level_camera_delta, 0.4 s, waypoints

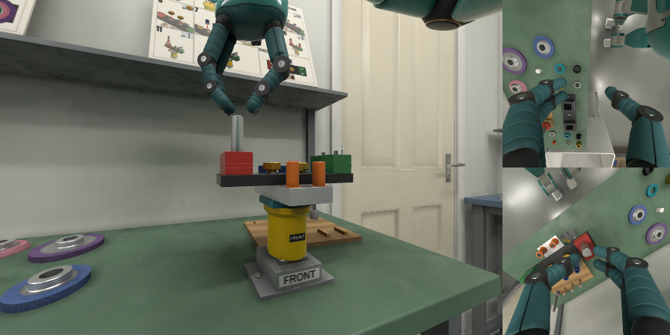R -14 -85 213, -13 99 2, -97 -13 20, 19, tips 0 -18 145, 12 18 147, -12 18 147. L -264 -76 53, 1 100 1, 28 1 -96, 56, tips 0 37 146, 12 -36 147, -12 -36 147. Base. Head -18 0. Camera 159, 0 0 100, 100 0 0

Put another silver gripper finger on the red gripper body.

R485502552500503499501t500500500i500500500m500500500 L500500500500500500501t500500500i500500500m500500500 E500500
